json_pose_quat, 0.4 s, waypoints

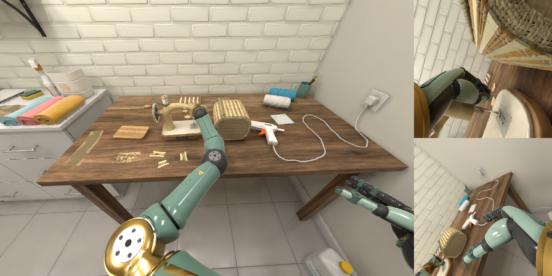R 395 -50 234, 32 94 -10, 86 -33 -39, 81, tips 13 -10 103, 18 89 104, 3 90 105. L 539 496 80, 14 53 -84, -82 -42 -39, 0, tips 13 -34 105, 18 -44 106, 4 -42 105. Camera 118 57 474, 55 51 -66, 67 -74 0
{"right": {"position": [0.395, -0.050, 0.234], "rotation": [0.492, -0.677, -0.304, -0.455], "gripper": 0.081, "thumb": [0.013, -0.010, 0.103], "index": [0.018, 0.089, 0.104], "middle": [0.003, 0.090, 0.105]}, "left": {"position": [0.539, 0.496, 0.080], "rotation": [0.275, -0.838, 0.466, 0.072], "gripper": 0.000, "thumb": [0.013, -0.034, 0.105], "index": [0.018, -0.044, 0.106], "middle": [0.004, -0.042, 0.105]}}

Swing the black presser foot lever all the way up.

{"right": {"position": [0.396, -0.050, 0.234]}, "left": {"position": [0.547, 0.489, 0.092], "rotation": [0.275, -0.838, 0.465, 0.072], "thumb": [0.014, -0.049, 0.099], "index": [0.017, -0.034, 0.102], "middle": [0.004, -0.039, 0.104]}}
